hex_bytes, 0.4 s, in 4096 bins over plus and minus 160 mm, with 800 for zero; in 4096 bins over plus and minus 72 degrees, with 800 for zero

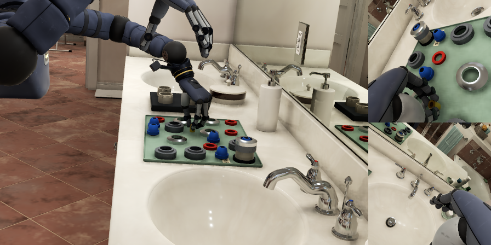R -6 162 1023, 0 100 0, 100 0 -1, 96, tips 15 -12 123, 21 106 124, 4 106 125, -13 107 122, -28 104 102. L 61 461 1494, 0 100 0, -75 0 66, 7, tips 15 -36 124, 24 -57 126, 6 -59 125, -10 -40 62, -21 -40 55. Base. Camera 497, 2 29 96, 100 -8 0

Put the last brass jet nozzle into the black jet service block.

80080080080080080000080080080080080080080080080080080080080080080052BA596B67FF7FF65FFFF8008008008008008008008008008027FB7CD7F97FC7E5800800800
